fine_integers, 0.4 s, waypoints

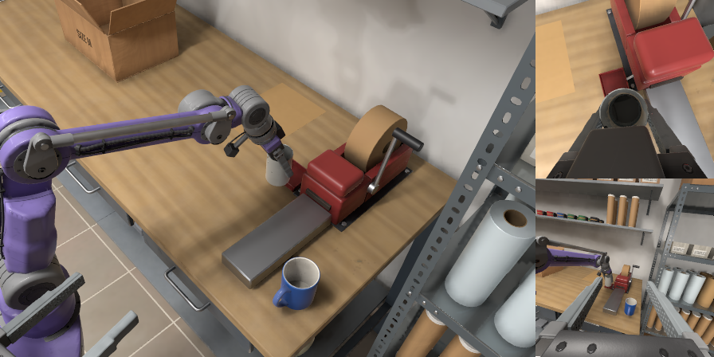R 217 -66 437, 55 83 -7, 83 -55 5, 80. L 457 494 119, 35 23 -91, 55 -83 0, 62. Camera 388 -335 954, 3 68 -73, 100 1 6
21693,-6634,43688,-16801,-9572,-16089,8000,45677,49401,11940,-28248,-8525,-6298,6200

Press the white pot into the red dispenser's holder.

21707,-6630,43681,-16802,-9570,-16089,8000,48979,55110,9430,-28195,-8644,-6286,5632
